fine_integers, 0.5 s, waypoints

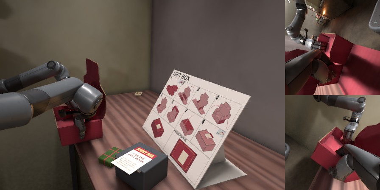R 572 -96 30, 1 6 -100, 5 100 6, 8, tips 16 37 121, 25 61 124, 6 61 123, -14 61 121. L 620 137 43, 47 -15 -87, 30 95 0, 0, tips 15 -38 123, 24 -54 125, 6 -50 124, -12 -46 120. Base. Camera 401 -857 429, 49 82 -29, 86 -51 2
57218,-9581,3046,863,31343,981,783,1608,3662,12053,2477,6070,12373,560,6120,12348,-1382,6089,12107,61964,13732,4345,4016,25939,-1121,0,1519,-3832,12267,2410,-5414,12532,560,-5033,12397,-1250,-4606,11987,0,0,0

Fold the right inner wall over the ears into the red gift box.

57004,-9659,2427,854,31361,2089,0,2278,6655,10556,2281,4005,11445,560,5068,11817,-1381,5279,11804,62027,13563,4061,4105,25996,-1139,0,1570,-6127,11326,2212,-3545,11664,560,-4570,12159,-1250,-4417,11905,2,0,0
